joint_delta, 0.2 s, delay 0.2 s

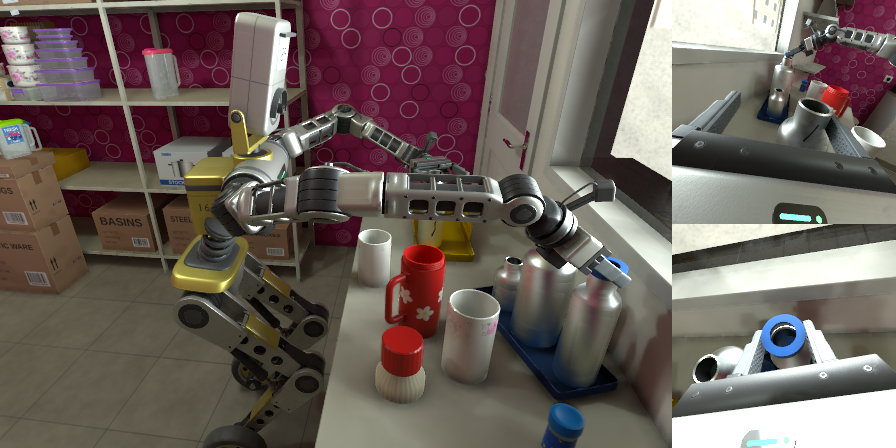R joints -58 139 41 45 -42 38 -17, 706 -447 978, 80 5 -60, 7 -100 0, 51. L joints 108 44 -124 88 -139 -39 57, 560 67 950, 31 -95 1, -95 -31 0, 110. Torso joints 230. Base. Camera 296 -1010 1340, -4 90 -44, 100 3 -2

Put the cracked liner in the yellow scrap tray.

R492495492516497479502490 L582524468574463504554500 B500500500
